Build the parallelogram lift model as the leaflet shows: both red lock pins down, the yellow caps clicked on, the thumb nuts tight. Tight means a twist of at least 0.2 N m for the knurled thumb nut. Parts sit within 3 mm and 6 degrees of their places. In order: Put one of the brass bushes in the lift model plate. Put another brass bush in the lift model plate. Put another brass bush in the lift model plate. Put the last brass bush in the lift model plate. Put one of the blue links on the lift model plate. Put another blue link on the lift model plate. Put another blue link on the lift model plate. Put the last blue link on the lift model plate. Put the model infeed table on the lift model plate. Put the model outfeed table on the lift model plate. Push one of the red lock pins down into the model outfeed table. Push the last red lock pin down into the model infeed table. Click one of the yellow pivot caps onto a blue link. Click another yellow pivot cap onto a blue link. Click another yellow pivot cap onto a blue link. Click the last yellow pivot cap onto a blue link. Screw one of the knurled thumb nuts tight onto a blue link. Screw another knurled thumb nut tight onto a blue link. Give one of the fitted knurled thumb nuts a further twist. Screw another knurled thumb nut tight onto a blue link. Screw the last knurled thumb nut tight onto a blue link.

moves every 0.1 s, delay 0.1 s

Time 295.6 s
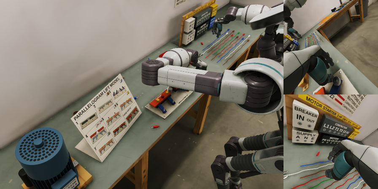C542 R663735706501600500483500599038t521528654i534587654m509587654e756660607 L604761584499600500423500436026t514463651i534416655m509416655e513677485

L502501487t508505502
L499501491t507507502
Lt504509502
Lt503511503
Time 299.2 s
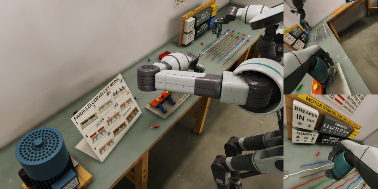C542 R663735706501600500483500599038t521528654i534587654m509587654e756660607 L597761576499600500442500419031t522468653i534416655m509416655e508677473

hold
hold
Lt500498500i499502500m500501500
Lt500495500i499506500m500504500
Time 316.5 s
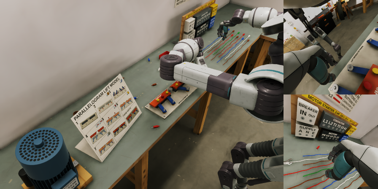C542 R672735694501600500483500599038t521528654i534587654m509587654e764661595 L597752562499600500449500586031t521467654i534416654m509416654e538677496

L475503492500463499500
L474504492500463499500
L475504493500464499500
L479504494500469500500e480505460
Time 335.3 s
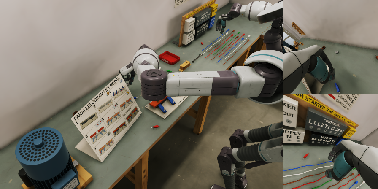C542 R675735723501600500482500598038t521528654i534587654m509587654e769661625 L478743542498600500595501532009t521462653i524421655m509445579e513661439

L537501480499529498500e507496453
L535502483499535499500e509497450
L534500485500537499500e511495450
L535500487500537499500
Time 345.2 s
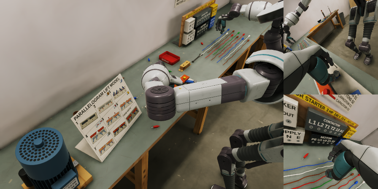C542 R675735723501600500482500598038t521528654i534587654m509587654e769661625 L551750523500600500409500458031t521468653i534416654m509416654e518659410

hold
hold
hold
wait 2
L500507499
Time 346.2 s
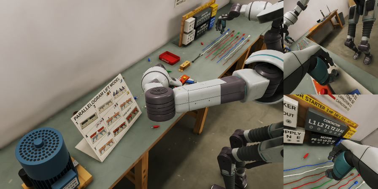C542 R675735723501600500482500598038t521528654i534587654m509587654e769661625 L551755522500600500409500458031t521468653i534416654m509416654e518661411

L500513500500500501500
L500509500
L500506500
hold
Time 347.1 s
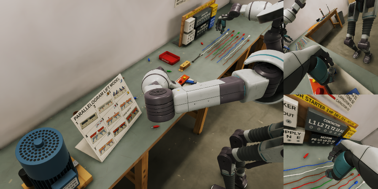C542 R675735723501600500482500598038t521528654i534587654m509587654e769660625 L552760523499600500409500458031t521468653i534416654m509416654e517664413

L505501512t500495499e497502513
L504500513t500491499
L507501511t500488499
L511500508t502486498
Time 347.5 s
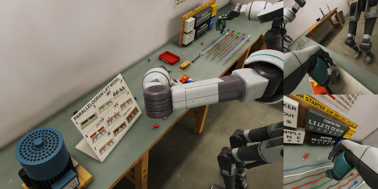C542 R675735723502600500482500598038t521528654i534587654m509587654e769660625 L554760527499600500409499458040t520477654i534416654m509416654e516663418

L513500503t504485498
L514500497t506486498
L512500492t507491499
L509500489t507495500
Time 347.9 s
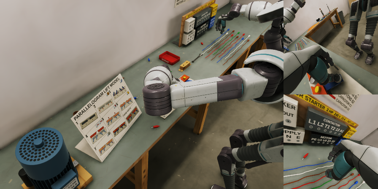C542 R675735723501600500482500598038t521528654i534587654m509587654e769660625 L559760529499600500409499459027t517464652i534416654m509416654e516664420

L506500487t507500501
L500500487t504504501e503497488
L496500488t502506501e503497489
L492500491t500507501e503499491
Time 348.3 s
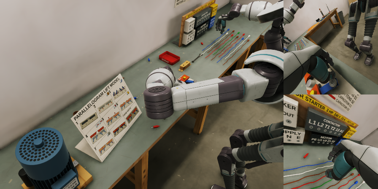C542 R675735723501600500482500598038t521528654i534587654m509587654e769660625 L561760524499600500409499458022t525459652i534416654m509416654e517664416

L490501494t498509502e502500494
L488501499t497510502
L487501504t494511502
L488501509t493511501
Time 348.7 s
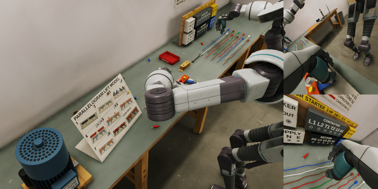C542 R675735723501600500482500598038t521528654i534587654m509587654e769660625 L558760521500600500409500458025t528462652i534416654m509416654e517663413

L490501513t490510501
L495501516
L500501516t489498499
L506500513t492493499
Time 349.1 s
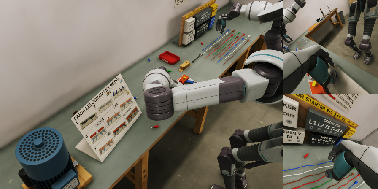C542 R675735722501600500482500598038t521528654i534587654m509587654e769660625 L554760525500600500409500458041t524478654i534416654m509416654e517664416

L510500509t495491499
L512500504t500490499e498498507
L512500499t503491499e499496503
L511499494t505492499
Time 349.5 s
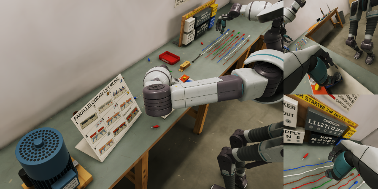C542 R675735723501600500482500598038t521528654i534587654m509587654e769660625 L557761529499600500409499458036t513473653i534416654m509416654e516664420

L510500490t507493500
L507500487t508495500
L503501485t509499501
L497501486t509504502
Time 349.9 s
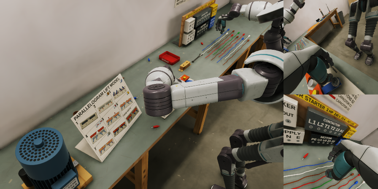C542 R675735723501600500482500598038t521528654i534587654m509587654e769661625 L561760527499600500409499459024t513460651i534416654m509416654e516663418

L493501489t509508502
L489501493t508511502
L486501498t505514503
L486501503t500514502
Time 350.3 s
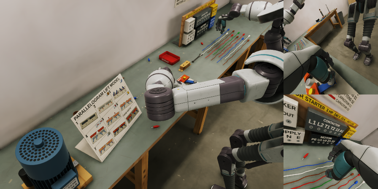C542 R675735723501600500482500598038t521528654i534587654m509587654e769661625 L560760522499600500409500458022t526459652i534416654m509416654e517663413

L488501508t496512502
L492501512t495510501
L495501515e496498515
L500501515t494500500
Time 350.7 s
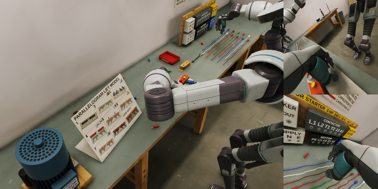C542 R675735722501600500482500598038t521528654i534587654m509587654e769661625 L555760524500600500409500458038t530475654i534416654m509416654e517664414

L504500513t493494500
L509501509t492490499
L512500505t493485499
L514500500t496483498
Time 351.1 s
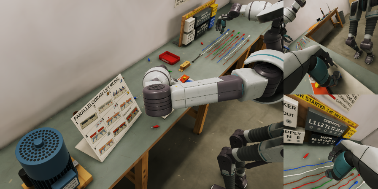C542 R675735723501600500482500598038t521528654i534587654m509587654e769660625 L556761529499600500409499458045t521482655i534416654m509416654e516663419

L514500495t502483498
L512500491t507486498
L508500488t507491499
L503500485t508495500e503497488
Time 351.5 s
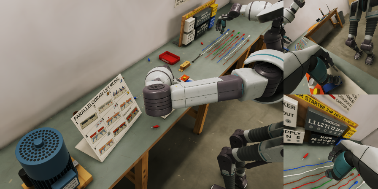C542 R675735723501600500482500598038t521528654i534587654m509587654e769660625 L560761528499600500409499459028t512464652i534416654m509416654e516664419

L499500486t508501501
L498500492t506505501
Lt505508502
Lt503509502
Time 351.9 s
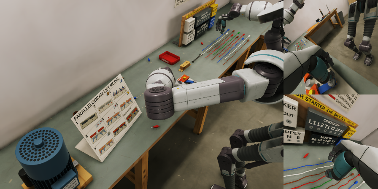C542 R675735723501600500482500598038t521528654i534587654m509587654e769660625 L561761523499600500409500458022t522458651i534416654m509416654e517663414

Lt501509502
Lt499510502
Lt497510502
L495501498t496510501
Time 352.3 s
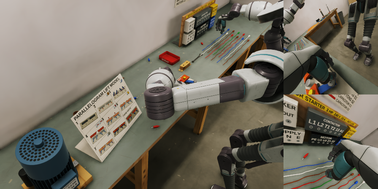C542 R675735723501600500482500598038t521528654i534587654m509587654e769660625 L561760523499600500409499458026t526463653i534416654m509416654e517663414

L490501497t495509501
L487501499t494509501
L486501503t493508501
L488501508t492507500
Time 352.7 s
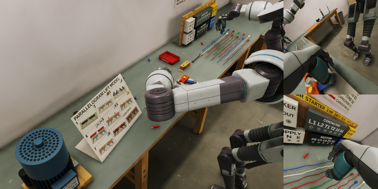C542 R675735723501600500482500598038t521528654i534587654m509587654e769660625 L559760521500600500409500458031t527468654i534416654m509416654e517663413

L490501512t491503499
L495500515t491499499
L500500515t493495499e496498516
L505499513t496492499
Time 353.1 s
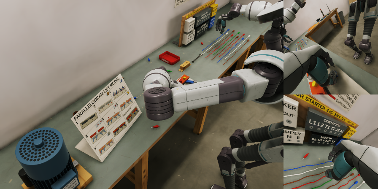C542 R675735723501600500482500598038t521528654i534587654m509587654e769660625 L554761525500600500409500458041t520478654i534416654m509416654e517664416

L508499510t500491499
L510500504t503491499
L511501500t504492499
L512501495t506493500
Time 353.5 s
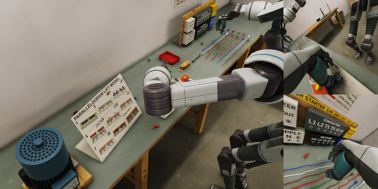C542 R675735723501600500482500598038t521528654i534587654m509587654e769660625 L557760529499600500409499458034t515471653i534416654m509416654e516663420

L511500492t507495500
L510497490t508498501
L509494491t510499501
L506491492e501492494
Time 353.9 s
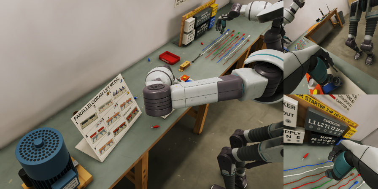C542 R675736723501600500482500598038t521528654i534587654m509587654e769660625 L561760528499600501409499459028t511465652i534416654m509416654e516663419

L499490495500498500500t506503501e501492493
L480493494500490500500t500503500e505495480
L463498490500480499500t499503500e510497467
L467500491500473499500t498502500e512499463
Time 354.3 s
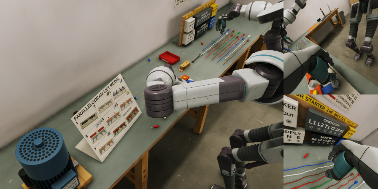C542 R675735723501600500482500598038t521528654i534587654m509587654e769661625 L560757525499600500411499454029t523466653i534416654m509416654e517661414

L486501495500473500500e510499472
L499503499500482500500e505498486
L502506501
L501508501
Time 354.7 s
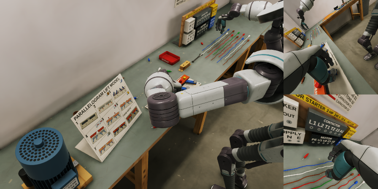C542 R675735722501600501482500598038t521528654i534587654m509587654e769660625 L551757522500600500432500427031t521468653i534416654m509416654e521660403

L500508500
L500507499
L500505500t500499500m500501500
Lt500495500i500503500m500504500
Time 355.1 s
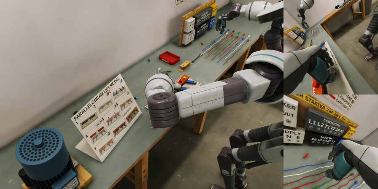C542 R675735723501600500482500598038t521528654i534587654m509587654e769661625 L551760522500600500432500426031t521468653i534416654m509416654e520661403

Li500506500m500505500
Lt500495500i500509500m500505500
Lt500501500i500503500m500505500
Lt500501500m500504500
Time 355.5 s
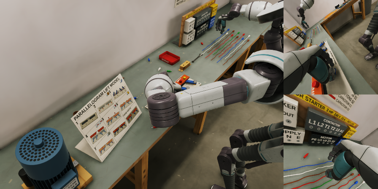C542 R675735723501600500482500598038t521528654i534587654m509587654e769661625 L551761522500600500432500426022t522464653i534421654m509421654e520662404

Lt501486496i499504498m500505498
L500501500t503471490i498512496m499511494
hold
hold
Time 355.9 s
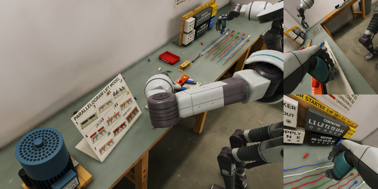C542 R675735723501600500482500598038t521528654i534587654m509587654e769661625 L551761522500600500432500426018t522462653i534423654m509424654e520662404

Lt503471490i498513496m499512495
Lt503468487i498516495m499514494
Lt504464485i497517494m499515493
L501500500500501500500t503465485
L501500501500509500500t503467487i497515495m500514494
L500500501500519500500t503469488i498515495m500513494
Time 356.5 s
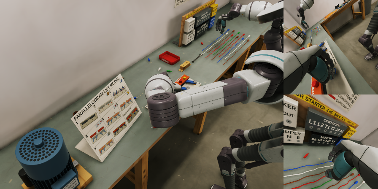C542 R675735723501600500482500598038t521528654i534587654m509587654e769661625 L551761522500600500432500427015t522460652i533424654m508425653e520662403

L500500501500531500500t503470488i498514495m500512494e491503528
L501501501500540500500t502472490i498513496m500512495
L501500501499545500500t502474491i498512496m500511495e488503545
L501500501499546500500t502475491m500510495e489502550
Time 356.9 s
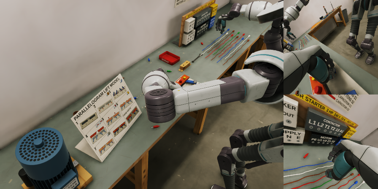C542 R675735723501600500482500598038t521528654i534587654m509587654e769660625 L551761522500600501409500459016t522460652i534423654m508424653e517663413

L501500501499546501500t501476492i498511497m500510496
L502500500499546501500t501477492m500509496e492497550
L502500500499547500500i498511496
L501500499499547500500e497497549
